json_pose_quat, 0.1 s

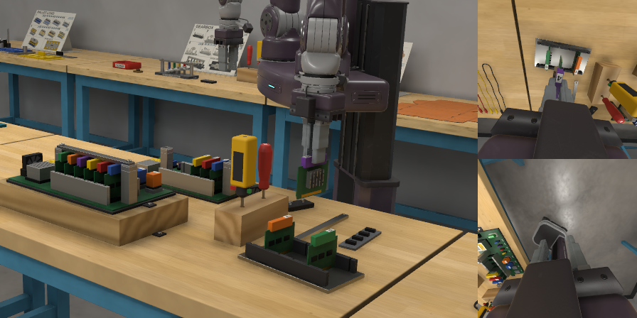R 156 -476 1129, 0 0 -100, -75 -66 0, 40. L 194 570 1092, 1 1 -100, 55 -83 -1, 11. Base. Camera 624 1849 1415, -21 -95 -24, -98 21 4
{"right": {"position": [0.156, -0.476, 1.129], "rotation": [0.001, -0.912, 0.411, -0.001], "gripper": 0.040}, "left": {"position": [0.194, 0.570, 1.092], "rotation": [0.005, -0.958, -0.288, -0.004], "gripper": 0.011}, "base": [0.000, 0.000, 0.000]}

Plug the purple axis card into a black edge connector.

{"left": {"position": [0.200, 0.549, 1.144], "rotation": [0.000, -0.972, -0.234, -0.002], "gripper": 0.000}}
